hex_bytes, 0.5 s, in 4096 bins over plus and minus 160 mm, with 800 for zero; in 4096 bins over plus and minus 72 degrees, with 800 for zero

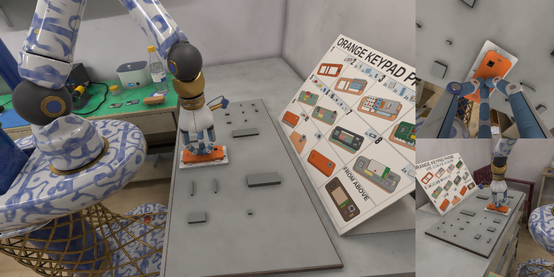R -67 400 447, 0 100 0, 4 0 -100, 3, tips 0 -9 147, 8 5 147, -8 5 146. Base. Camera 453, -8 63 77, 99 12 0

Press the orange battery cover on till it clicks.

7FF7FD89E800800800FA380080080080080080080F7F6800800800800
